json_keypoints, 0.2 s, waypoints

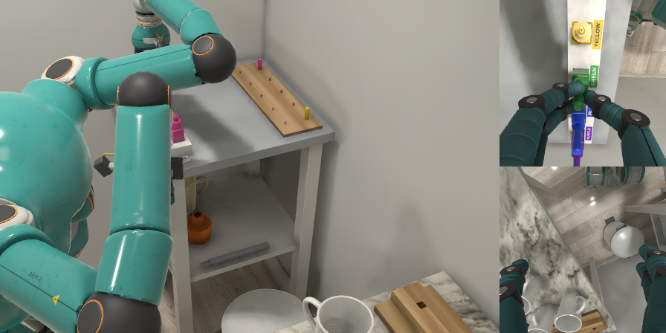R 331 -184 191, 0 0 -100, 0 100 0, 126, tips 0 -75 146, 12 74 147, -12 74 147. L 244 419 118, 0 0 -100, -91 -41 0, 0, tips 0 8 145, 12 -6 146, -12 -8 147. Base. Camera 467 -889 847, 1 80 -60, 100 0 2
{"right": {"points": [330.9, -184.6, 310.8, 331.2, -257.5, 190.7, 331.0, -111.4, 190.8], "thumb": [0.0, -74.9, 145.6], "index": [11.5, 73.6, 146.7], "middle": [-11.5, 73.6, 146.7]}, "left": {"points": [243.1, 419.1, 237.8, 234.4, 415.0, 117.8, 252.7, 423.1, 117.9], "thumb": [0.0, 8.1, 145.5], "index": [11.5, -6.2, 146.3], "middle": [-11.5, -8.5, 147.3]}, "base": [0.0, 0.0, 0.000]}

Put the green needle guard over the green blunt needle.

{"right": {"points": [331.1, -184.6, 310.7, 331.4, -257.5, 190.6, 331.3, -111.4, 190.8]}, "left": {"points": [244.1, 419.4, 237.8, 235.0, 415.0, 117.8, 254.0, 423.5, 117.9], "thumb": [0.0, 12.1, 145.5], "index": [11.5, -11.2, 146.3], "middle": [-11.5, -11.5, 146.3]}, "base": [0.0, -0.1, 0.000]}
